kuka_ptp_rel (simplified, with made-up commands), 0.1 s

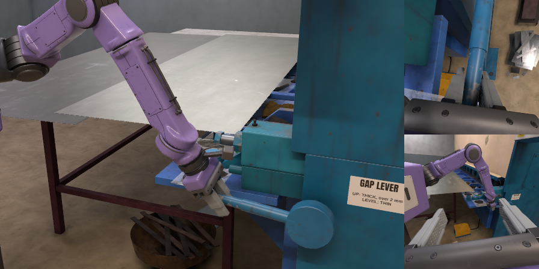R joints 135 35 37 92 65 -93 83, 468 -44 1157, -37 93 -7, 89 38 26, 94. L joints 129 22 -27 98 99 15 74, 455 609 794, 15 51 -85, 60 -73 -33, 28. Torso joints 693. Camera 1296 139 1325, -84 41 -34, 44 90 0

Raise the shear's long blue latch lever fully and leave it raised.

R: PTP_REL {A1 -0.19, A2 -0.19, A3 0.08, A4 -0.22, A5 0.06, A6 -0.03, A7 0.04}
L: PTP_REL {A1 3.24, A2 3.27, A3 1.26, A4 -1.62, A5 1.96, A6 4.93, A7 -9.53}
L: GRIP(0.0)
